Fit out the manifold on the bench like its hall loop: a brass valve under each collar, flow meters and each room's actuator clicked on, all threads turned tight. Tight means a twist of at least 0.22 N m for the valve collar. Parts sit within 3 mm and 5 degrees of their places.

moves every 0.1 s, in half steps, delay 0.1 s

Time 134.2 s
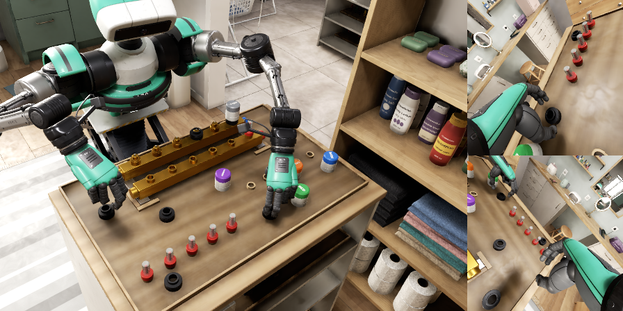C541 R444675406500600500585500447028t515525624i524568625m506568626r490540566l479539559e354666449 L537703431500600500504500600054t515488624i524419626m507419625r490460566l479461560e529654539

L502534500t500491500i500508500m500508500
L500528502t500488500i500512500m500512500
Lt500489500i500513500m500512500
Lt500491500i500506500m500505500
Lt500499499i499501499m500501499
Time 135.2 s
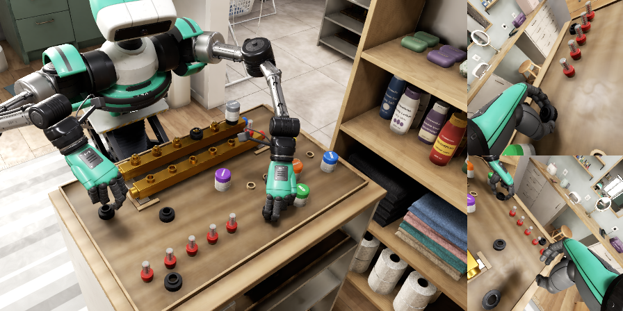C541 R444675406500600500585500447028t515525624i524568625m506568626r490540566l479539559e354667449 L537709431500600500504500600033t515478624i524430626m506429625r490460563l479461557e530657539

Lr500500497l500500498
Lr500500497l500500498
hold
L497488503r500499497l500499498
L492464507500498500500e496468509
L473442519500494500500
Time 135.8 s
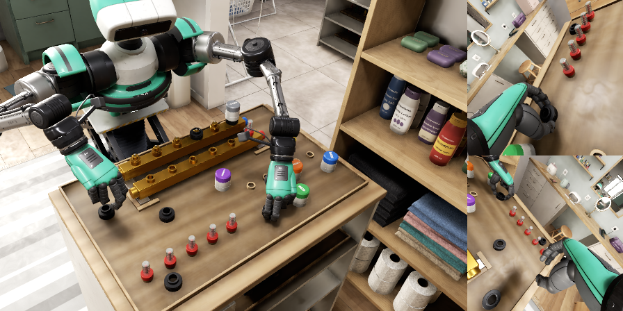C541 R444675406500600500585500447028t515525624i524568625m506568626r490540566l479539559e354667449 L537709431500600500504500600033t515478624i524431625m506430625r490460559l479460553e530657539

L446434540500490500500r500499499l500499499
L424442559500488500500
L414450567500488500500e502426566
L409460570500488500500t501483496r499499499l500499499e493428562
L407468570502486500500e485432558
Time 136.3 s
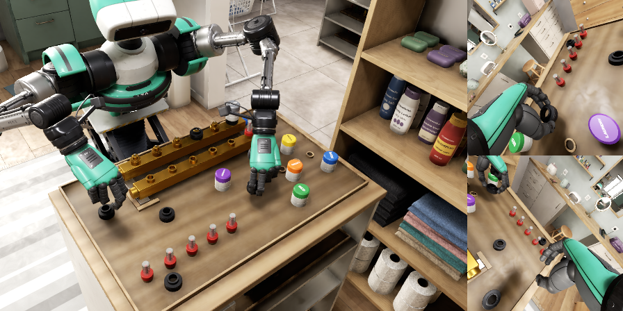C541 R444675406500600500585500447028t515525624i524568625m506568626r490540566l479539559e354666449 L524694442500600500496500600033t515478624i524431625m506430625r490459557l478459552e531642551

L407472572502486500500e489450553
L407474572502488500500e492464545
L405480571502488500500e498478538
L405482571502488500500e497482532
L404488573502486500500e501492523
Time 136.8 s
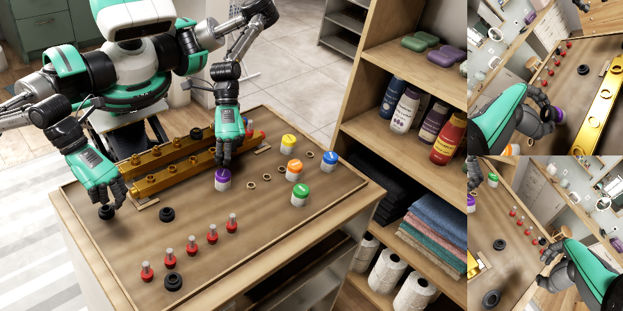C541 R444675406500600500585500447028t515525624i524568625m506568626r490540566l479539559e354666449 L502687460500600500485501599033t515478624i524431625m506430625r490458556l478458551e530630563

L404490573502486500500e501498513
L407494570502488500500e500498502
L412502567502488500500e498500491
L426512558502490500500e493496486
L444528541502492500500
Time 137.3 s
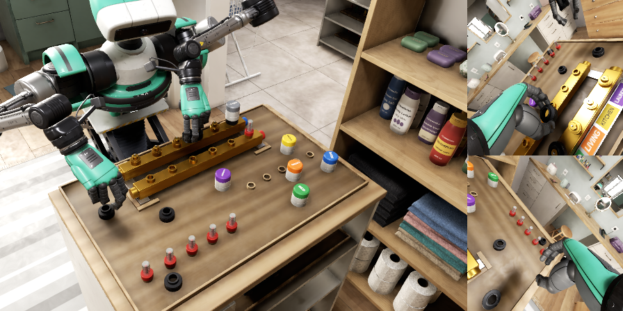C541 R444675406500600500585500447028t515525624i524568625m506568626r490540566l479539559e354666449 L479684478500600500473501596033t515478624i524431625m506430625r490458556l478458551e530629566

L466536523
L485536511502498500500
L497526503
L500514500
hold
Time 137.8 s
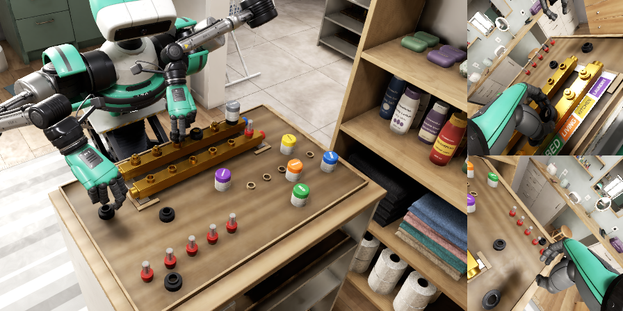C541 R444675406500600500585500447028t515525624i524568625m506568626r490540566l479539559e354666449 L471691484500600500469500595033t515478624i524431625m506430625r490458556l478458551e528629563

hold
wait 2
L500504498
L501508496
L501512496
L502514498
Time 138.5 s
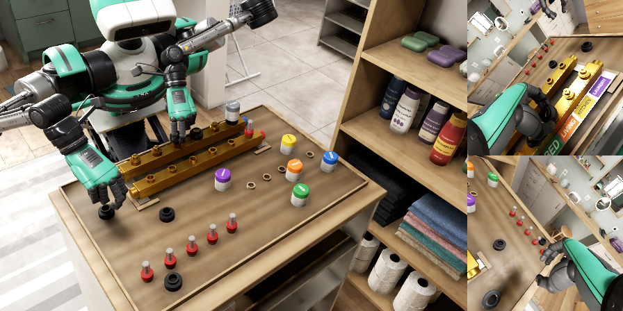C541 R444675406500600500585500447028t515525624i524568625m506568626r490540566l479539559e354666449 L471692483500600500470500595033t515478624i524431625m506430625r490458556l478458551e528629562

L502516500
L500518502
hold
hold
hold
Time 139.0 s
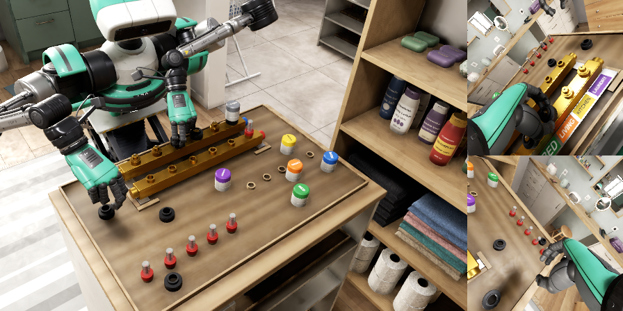C541 R444675406500600500585500447028t515525624i524568625m506568626r490540566l479539559e354666449 L471695483500600500470500595033t515478624i524431625m506430625r490458556l478458551e529630561

L500504502498528500500e517514524
L501504504498560502500
L501504504500584502500
L503502505500596500500e543562538
L502502502500602500500
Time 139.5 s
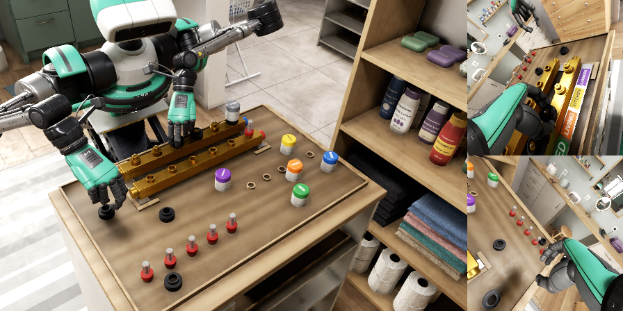C541 R444675406500600500585500447028t515525624i524568625m506568626r490540566l479539559e354667448 L471695484500600500511500599032t515477624i524430625m506429625r490458556l478458551e535637566

L502502502500604500500i498510498r500499499e534584495
L504504501500606502500
L504504499500608502500
L504502499500608500500e495548438
L502502498500610500500
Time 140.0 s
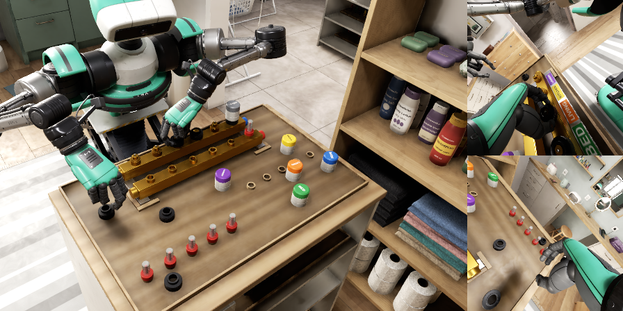C541 R444675406500600500585500447028t515525624i524568625m506568626r490540566l479539559e354667449 L472695484500600500585500553032t516477624i524429626m506429625r490457556l478458551e542656564

L502502498500610500500e473524416
L502504498500610500500
L502502498500608500500e454506410
L502504498500608500500e446498410
L501502496498610498500t499486496m501509497e440482419
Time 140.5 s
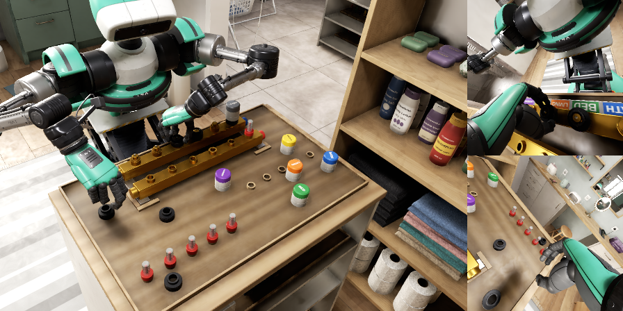C541 R444675406500600500585500447028t515525624i524568625m506568626r490540566l479539559e354666449 L472695483499600500593501463032t516476624i524429626m506429625r490457556l478458551e535663544

L501502496498608498500
L498502498498598498500e439468440
L500504498500584498500t499488498i498510498m500508498e447450460
L500502498500556498500t500495499i499504499m500503499
L500502498500526498500t501500500i500499500m500499500
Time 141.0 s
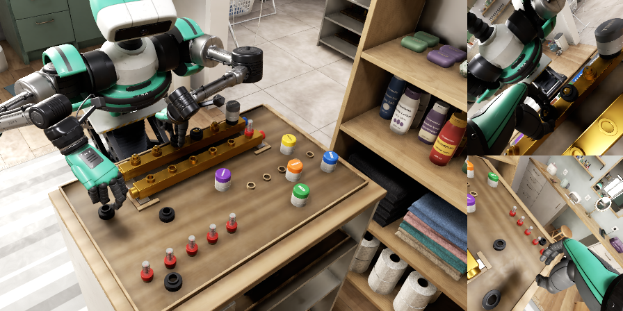C541 R444675406500600500585500447028t515525624i524568625m506568626r490540566l479539559e354667449 L472695483499600501536501407033t516477624i524429626m506429625r490457556l478458551e521658529

Lt500501500i500498500m500499500
Lt499501500i500498500m500498500
L500502500498500498500t499502500i500498500m500498500
Lt500504500i500496500m500496500r500500501
Lt499505500i500495499m500495499r500503503l500501501
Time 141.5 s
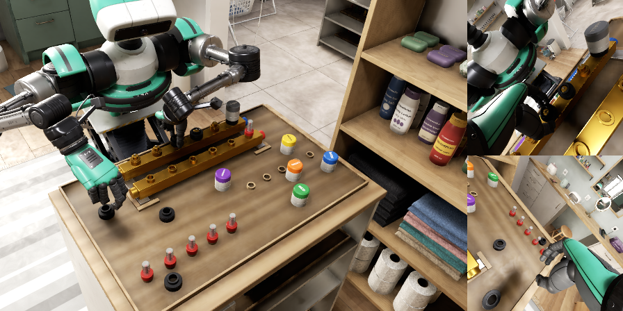C541 R444675406500600500585500447028t515525624i524568625m506568626r490540566l479539559e354667449 L472695483500600500530500405039t516479624i524426626m506426626r490457556l478458551e519656527

Li500497500m500497500r500502506l501502505
Lm500499500r500501504l500502504
L500502500500478500500r500500506l501501506e510490512
L500502502500446500500
L502502502500414500500r500500504l501501504e547494549
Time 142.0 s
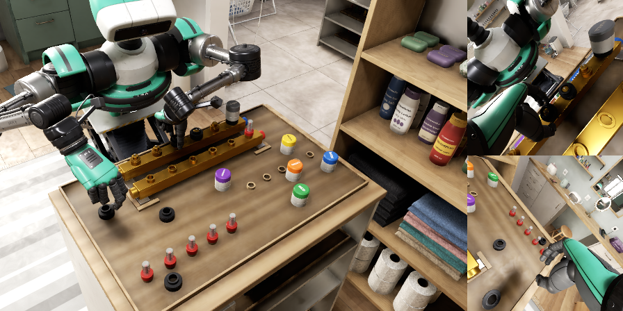C541 R444676406500600500585500447028t515525624i524568625m506568626r490540566l479539559e354667449 L472695483501600500539500408047t515483624i524422626m506422625r490460563l479460557e519656528

L503502503500394502500t500501501l500500502e558488570
L503500503500384502500l500500501
L501498504500380502500
L499502504500380500500e552480601
L500502502500380500500
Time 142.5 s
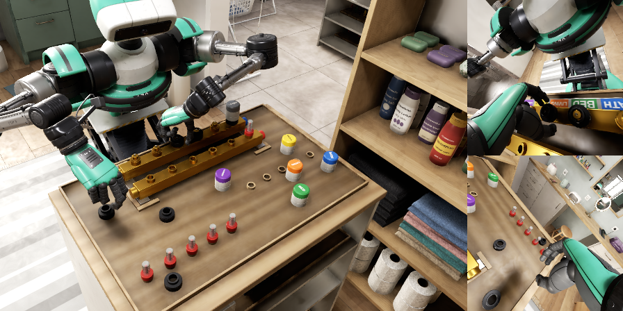C541 R444675406500600500585500447028t515525624i524568625m506568626r490540566l479539559e354667449 L472695483501600500597500476048t515484625i524422626m506422625r490460566l479461559e533654544

L498500502500380502500e525456602
L497502503498380502500
L497502503498386502500e488424581
L496500501498394502500
L496500501498400500500
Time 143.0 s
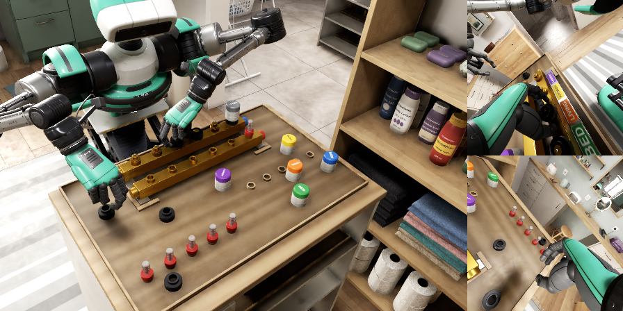C541 R444675406500600500585500447028t515525624i524568625m506568626r490540566l479539559e354667448 L472695484500600501572499569048t515484625i524422626m506422625r490460566l479461559e538643567

L496502501500404500500
L498502502500404500500e437414509
L498502502500400500500e450444483
L498502500500394500500e467476452
L498504498500388500500e476498421
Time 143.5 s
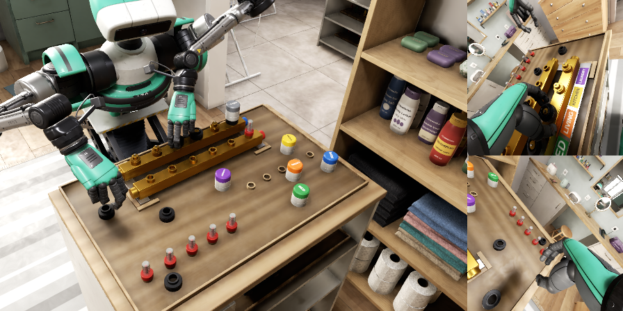C541 R444675406500600500585500447028t515525624i524568625m506568626r490540566l479539559e354667449 L471695484500600500496500600048t515484625i524422626m506422625r490460566l479461559e526623571

L498504498500384500500e475514396
L498502498502382500500e458510393
L496502499502380500500
L498502500502380498500
L498502500502380498500t500499500i500502500m500501500
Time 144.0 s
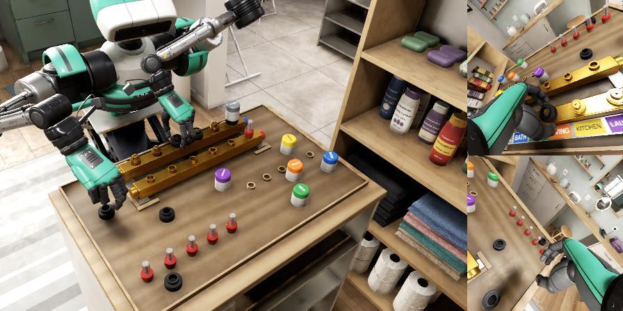C541 R444676406500600500585500447028t515525624i524568625m506568626r490540566l479539559e354667449 L471695483499600499414500550048t515484625i524422626m506422625r490460566l479461559e516623549

L498502500504388501500t500493500i500507500m500506500e433496442
L498502500502402500500t500488500i500512500m500512500
L498502500502432500500t500496499i499503499m500502499
L498504502502466500500t500493498i499504498m500503498r500500499l500500499
L497504503502510502500t501488497i499506498m500506497r500500497l500500497
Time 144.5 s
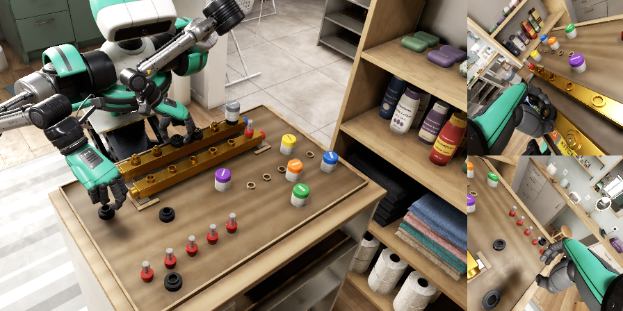C541 R444676406500600500585500447028t515525624i524568625m506568626r490540566l479539559e354666449 L471695483500600500404500473035t515477625i524428626m507426626r490460566l479461559e501623536

L497502503500548500500t501485497i499508499m499509498l501500497
L499500504500580500500i499508499r500500497e536488541
L499502504500600500500t500486496i499510498m500509498r500500497l501499498
L499502504500612500500t499486496l501500498
L499502504498616500500r500500497l500500498e580514573
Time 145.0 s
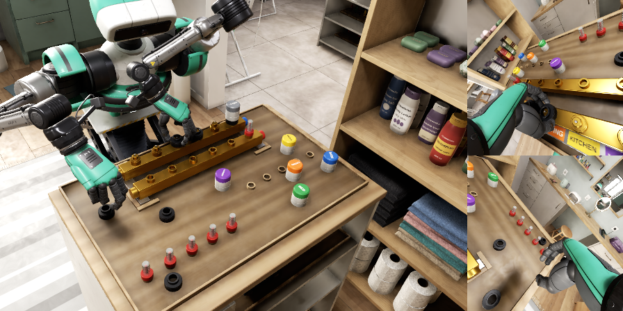C541 R444675406500600500585500447028t515525624i524568625m506568626r490540566l479539559e354667449 L471695483500600500404500527032t517475624i524429625m506427625r490460561l479460556e507622541

L499502504498618500500l500500498
L501502504500618500500r500499497l500500498e588540585
L501502504500616500500
L501502504498616500500r500499498l500499498
L502502502498614502500e566572572
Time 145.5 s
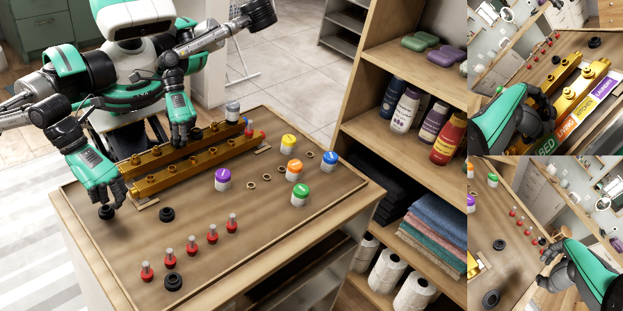C541 R444675406500600500585500447028t515525624i524568625m506568626r490540566l479539559e354666449 L471695484500600501469499595032t516475624i524429625m507428625r490459558l479460553e528631558

L503502503498610502500
L504500501498606502500r499499499l500499499
L502500500498606500500e532580503
L504502501498608500500
L504502499498610502500
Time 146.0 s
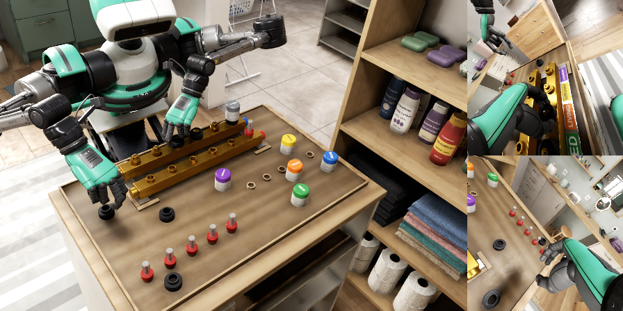C541 R444675406500600500585500447028t515525624i524568625m506568626r490540566l479539559e354667449 L471695484501600501557499582032t516476624i524430625m507428625r490458556l478459551e540649567

L504502499500612502500
L502502498500614502500
L503502497500616500500e472530412
L503500497500616500500
L501500496500616500500e451504407
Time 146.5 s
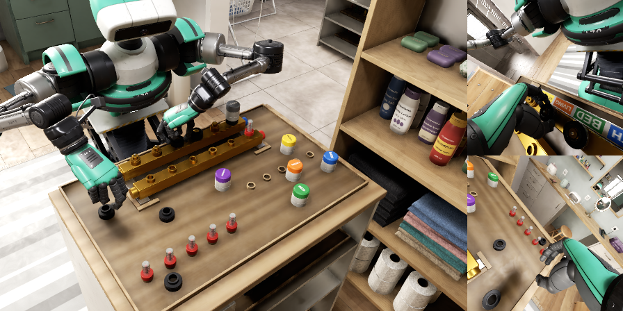C541 R444675406500600500585500447028t515525624i524568625m506568626r490540566l479539559e354667449 L472695484501600500600499499032t516476624i524429625m507428625r490458556l478458551e539663552

L500502498500616500500e443490412
L500502498498612500500
L498502498500600500500e443488432
L498502498500578498500t499490498i499506499m500505499r500499500e451478451
L498500498500546498500t500498500i500501500m500501500r500499500e470468477
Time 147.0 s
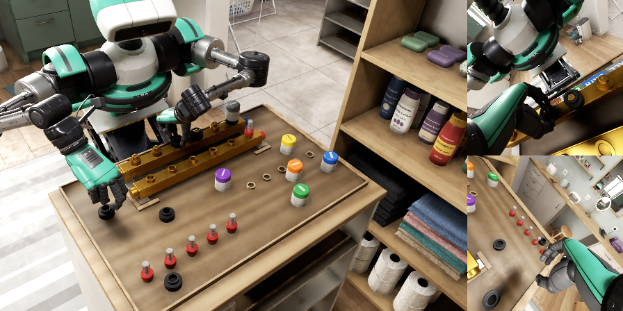C541 R444675406500600500585500447028t515525624i524568625m506568626r490540566l479539559e354667448 L472695483499600500560501420032t516476624i524430625m507428625r490458556l478458551e526664532

Lt500501500i500499500m500499500r500501500
L500502500t500501500i500499500m500499500r500501500
Lt499502500i500498500m500498500
Lt499502500i500498500m500497500
Lt499506500i500495500m500495500r500501502l500501501
Lt499505500i499496500m500497500r500501506l501502505
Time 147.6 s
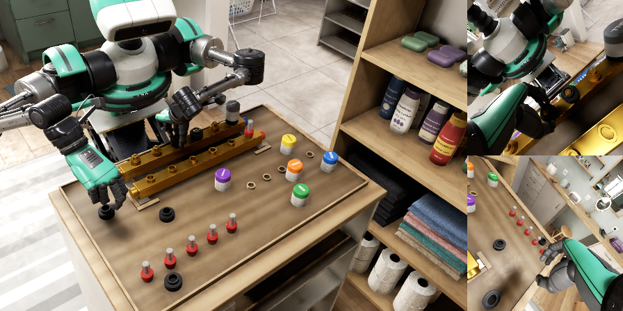C541 R444676406500600500585500447028t515525624i524568625m506568626r490540566l479539559e354667449 L472695483500600500549500413038t516478624i525426626m507425626r490458556l478458551e522660529

L500502500500502500500t499504500l501502505
L500502500500494500500l501502504
L500502502500466500500r500500502l500500504
L502502502500436500500r500500502e536492541
L502502502500410500500r500500502
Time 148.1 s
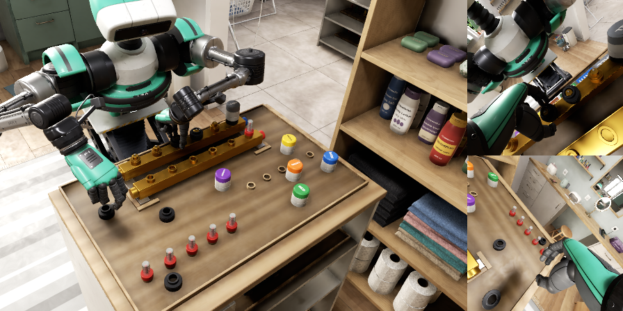C541 R444676406500600500585500447028t515525624i524568625m506568626r490540566l479539559e354667449 L472695483500600500556500417047t515484624i524423626m507422626r490460562l479461557e523660530

L502500502500394500500r500500502l501500501e556486580
L501500504500386500500r500500502
L501500504500386500500e550478599
L499502504500386502500
L498500502498386502500e527460594
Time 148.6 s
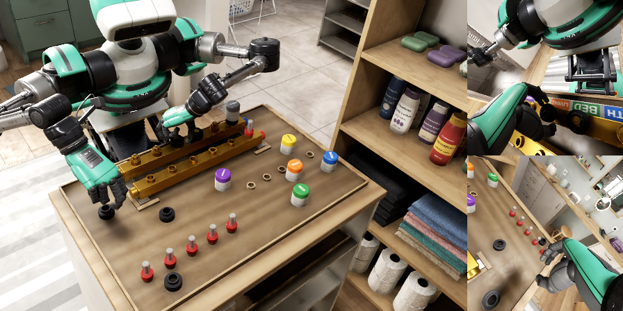C541 R444675406500600500585500447028t515525624i524568625m506568626r490540566l479539559e354666449 L472695484501600501599499490047t515484624i524422626m507422626r490460565l479461559e536658549

L498502502498386502500
L498502502498388500500
L497500503500392500500e488430557
L496500501500398502500
L496500501500400502500e463414521
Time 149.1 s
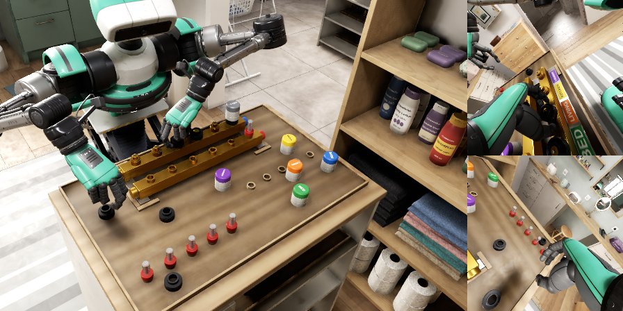C541 R444675406500600500585500447028t515525624i524568625m506568626r490540566l479539559e354667449 L472695484501600501565499576047t515484624i524422626m507422626r490460566l479461559e540646568

L496504501500400500500
L498502500500396498500e451430473
L498504500500392500500e452452447
L497502497500388500500e447462425
L497502497500386500500
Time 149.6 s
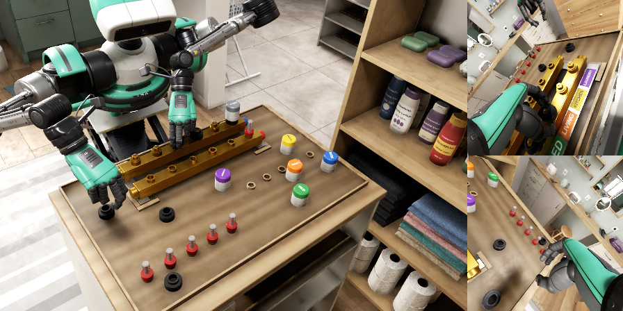C541 R444676406500600500585500447028t515525624i524568625m506568626r490540566l479539559e354667449 L471695484500600501483499599047t515484624i524422626m507422626r490460566l479461559e530629565

L496502499502384498500e430472409
L498502500502384498500
L498502500502384500500
L498502500502386500500
L498502500502392500500t500495500i500506500m500506500
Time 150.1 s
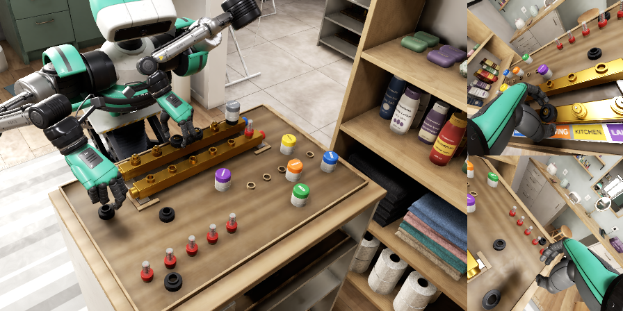C541 R444675406500600500585500447028t515525624i524568625m506568626r490540566l479539559e354667449 L471695483499600499408500540047t515484624i524422626m507422626r490460566l479461559e512623545

L498504500502406500500t500489500i500512500m500512500e448502456
L498504500502432500500t500498500i500503500m500503500
L498502502502464500500t500496499i500501499m499502499r500500499
L497502503502504500500t501491498i499503499m499504498r500500497l500500498
L497502503500544500500t501485496i499507498m499508497l500500497
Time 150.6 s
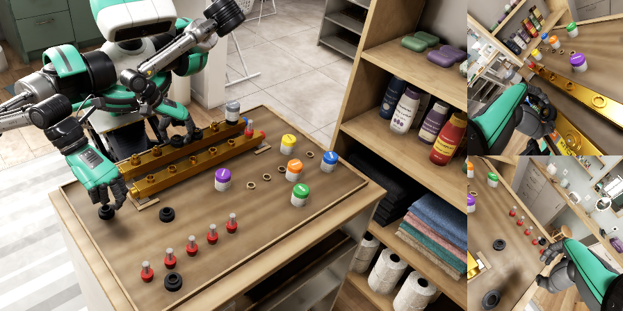C541 R444676406500600500585500447028t515525624i524568625m506568626r490540566l479539559e354667448 L471695483500600500404500473037t515478624i524427626m507426626r490460565l479461559e502624535

L500502502500578500500t500489498m500506498r500500497
L500502502500600502500t500489497i499508498m500507497r500500497l501499497e552492552
L500500502500610500500m500507498
L499500504498612500500t500486497i499509499m500508498r500500497l501499498
L500502502498614500500l500500498e583526577
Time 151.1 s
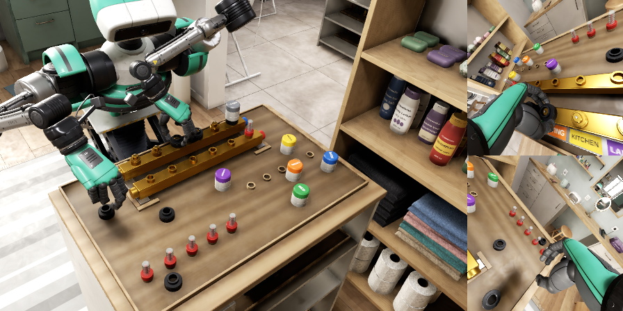C541 R444675406500600500585500447028t515525624i524568625m506568626r490540566l479539559e354667449 L471695483500600501407499536033t516476624i524428625m506428625r490460561l479460555e512623543

L502502502500614500500t499486497r500499497l500500498
L501502504500614500500e582554583
L502502502500614500500r500499498l500499498
L502502502500612502500e562566571
L502502502500608502500
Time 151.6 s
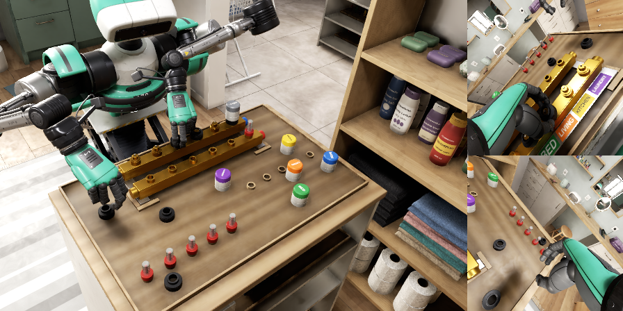C541 R444676406500600500585500447028t515525624i524568625m506568626r490540566l479539559e354667448 L471696484500600501479499598032t515475624i524429626m505428625r490459557l479460552e532635561

L502502502498604502500r500499499l500499499
L502502500500602500500e532580503
L502502498500604500500
L502502498500608500500
L502502498500612502500
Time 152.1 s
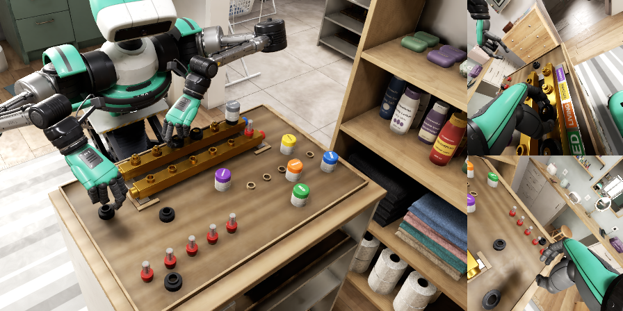C541 R444676406500600500585500447028t515525624i524568625m506568626r490540566l479539559e354667448 L472696484501600501564499577032t515475624i524429626m505428625r490458556l478458551e542654566

L502502498500614500500
L502502498500616500500e472528412
L500502498500616500500
L500502498500616500500e449504403
L500502498500616498500e442486410
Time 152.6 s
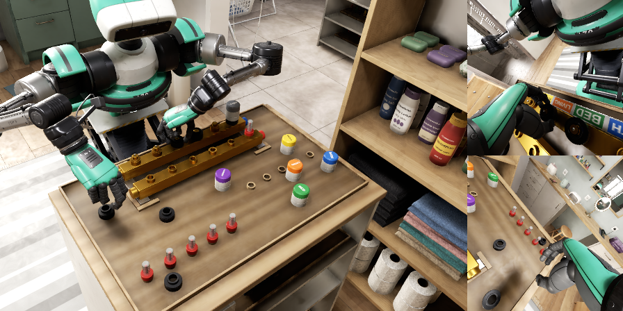C541 R444675406500600500585500447028t515525624i524568625m506568626r490540566l479539559e354667449 L472696483500600500600500491032t515475624i524428626m505428625r490458556l478458551e537664548

L500500498500612498500
L498502500500600498500
L498502500500582498500t500490498i499507499m501506499e450482446
L500500500501550496500t500497500i500502500m500501500e467466472
L500500500501522496500t500501500i500499500m500499500
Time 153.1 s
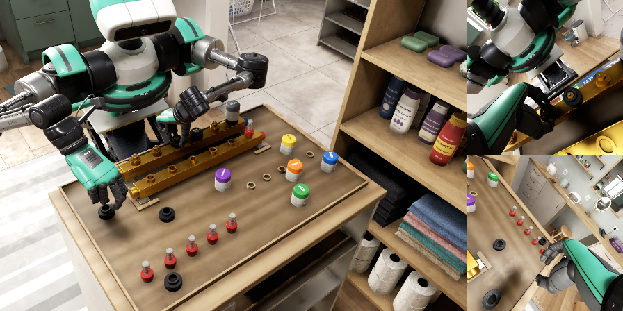C541 R444676406500600500585500447028t515525624i524568625m506568626r490540566l479539559e354667449 L472696483498600500556501417032t515476624i524429626m506428625r490458556l478458551e524664530

Lt500501500i500498500m500499500
Lt500502500i500498500m500498500
Lt500502500i500498500m500497500
Lt500506500i500495500m500494500r500501502l500501501
L500502502m500496500r500501504l500502504
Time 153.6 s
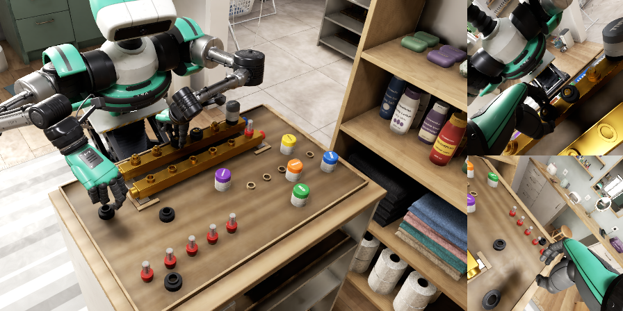C541 R444676406500600500585500447028t515525624i524568625m506568626r490540566l479539559e354666449 L472696483500600500548500412038t515478624i524426626m506425626r490458556l478458551e522661529

Li499498499m500499499l501503504
L500502502500496500500r500501506l501501505
L500502500500470500500m501501500e515488517
L500502502500438500500t500501500r500500504l500500503
L502502502500410500500r500500502
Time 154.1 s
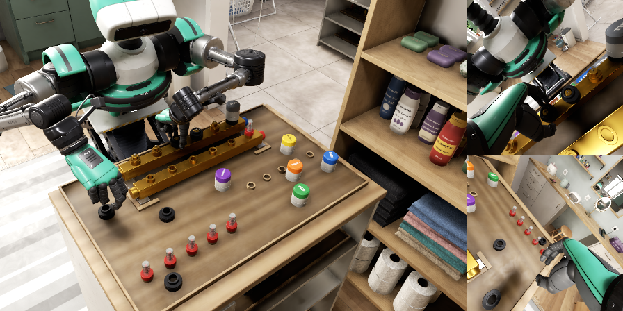C541 R444676406500600500585500447028t515525624i524568625m506568626r490540566l479539559e354666449 L472696483500600500554500416046t515483624i523422625m506422625r491460563l479460556e523661530

L501502504500396500500r500500502l500500502e557494576
L502500502500388500500
L500500502500386500500e549476595
L498500502500384502500
L497502503500384502500e530464597
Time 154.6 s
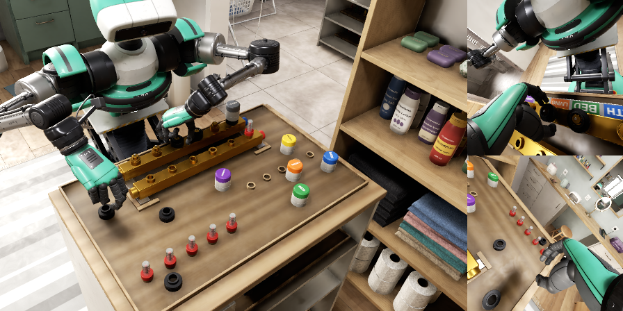C541 R444676406500600500585500447028t515525624i524568625m506568626r490540566l479539559e354667449 L472696483501600501599499487047t515484624i523422625m507422625r491460566l478461559e536659548

L499502504500386502500
L500502502498386500500e500438574
L498502502498392500500
L495500503498398502500e477422542
L495502503500400502500
